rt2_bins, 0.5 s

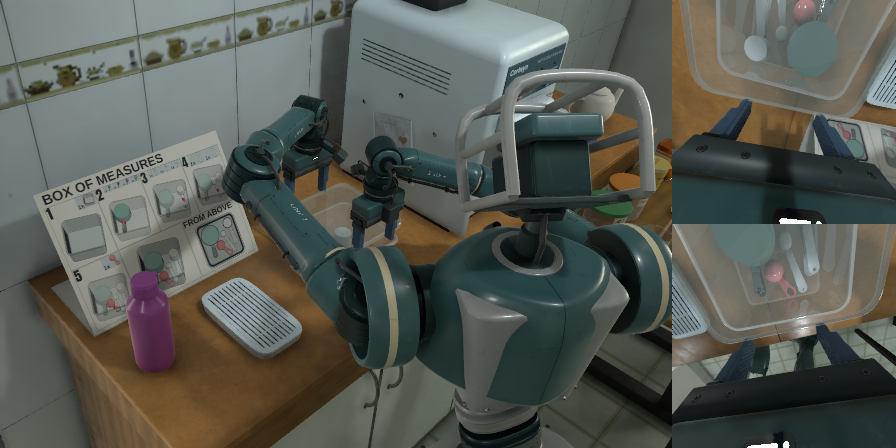R 388 106 153, -1 -1 -100, 51 -86 1, 86. L 578 215 159, 1 -1 -100, -51 86 -1, 86. Base. Camera -590 465 956, 78 -22 -59, -22 -97 6

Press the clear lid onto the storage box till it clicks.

0 120 133 120 127 127 123 56 122 129 120 129 128 122 56 128 128 128
